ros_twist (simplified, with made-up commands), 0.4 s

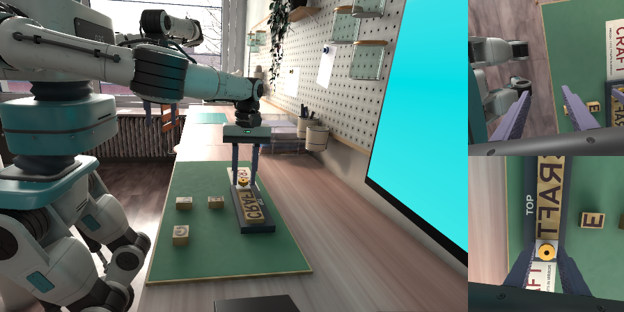R 527 -26 794, 0 0 -100, -100 1 0, 40. L 281 41 950, 0 0 -100, 100 9 0, 58. Base. Camera 458 -713 1104, 5 94 -32, 100 -4 4

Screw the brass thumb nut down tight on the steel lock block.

right_twist: {linear: {x: 0.000, y: 0.000, z: 0.000}, angular: {x: 0.01, y: 0.01, z: 2.18}}
right_gripper: {position: 0.040}
left_twist: {linear: {x: 0.000, y: 0.000, z: 0.000}, angular: {x: 0.00, y: 0.00, z: 0.00}}
left_gripper: {position: 0.058}
cmd_vel: {linear: {x: 0.000, y: 0.000}, angular: {z: 0.000}}
